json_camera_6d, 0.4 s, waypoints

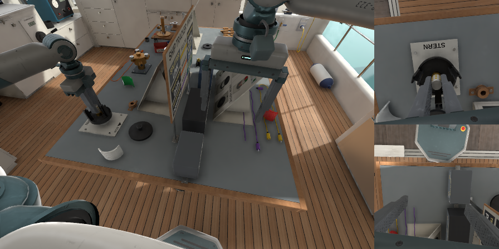R 112 -37 412, 0 65 76, -95 -23 20, 128. L -397 -71 697, 0 65 76, 13 -76 64, 21. Base. Camera 580, 0 -65 -76
{"right": {"position": [0.112, -0.037, 0.412], "rotation": [-0.306, 0.722, -0.621, -0.952, -0.232, 0.199], "gripper": 0.128}, "left": {"position": [-0.397, -0.071, 0.697], "rotation": [-0.991, -0.100, 0.083, 0.130, -0.757, 0.640], "gripper": 0.021}, "base": [0.000, 0.000, 0.000]}

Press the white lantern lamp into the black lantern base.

{"right": {"position": [0.112, -0.037, 0.413], "rotation": [-0.306, 0.722, -0.621, -0.952, -0.232, 0.200], "gripper": 0.128}, "left": {"position": [-0.397, -0.069, 0.698], "rotation": [-0.991, -0.101, 0.085, 0.132, -0.753, 0.645], "gripper": 0.000}, "base": [0.000, 0.000, 0.000]}
